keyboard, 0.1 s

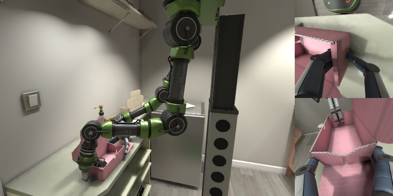R -185 507 856, -29 45 -84, -93 7 36, 119, tips 0 -68 147, 12 67 148, -12 68 148. L -248 510 664, 2 90 43, -37 41 -84, 6, tips 0 13 144, 12 -10 145, -12 -10 146. Base. Camera 540, 0 23 97, 100 0 0

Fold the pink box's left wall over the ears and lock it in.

R> x15 L> x6 thumb 0 -1 -1 index 0 1 -1 middle 0 1 0
